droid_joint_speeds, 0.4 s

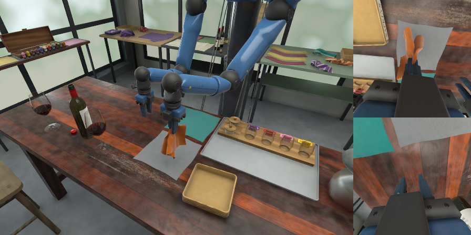R joints 2 15 98 0 -113 -97, 517 -231 112, 0 0 -100, 100 9 0, 34. L joints -19 39 72 0 -111 20, 617 30 182, 0 0 -100, 2 -100 0, 3. Torso joints 721. Base. Camera 1129 439 724, -64 -49 -59, -60 80 -1

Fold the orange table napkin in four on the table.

[0.01, 0.00, 0.00, 0.00, 0.00, -0.01, 0.63, -0.01, 0.00, -0.01, 0.00, 0.00, 0.00, 1.00, 0.000, -0.023, -0.096, 0.001]
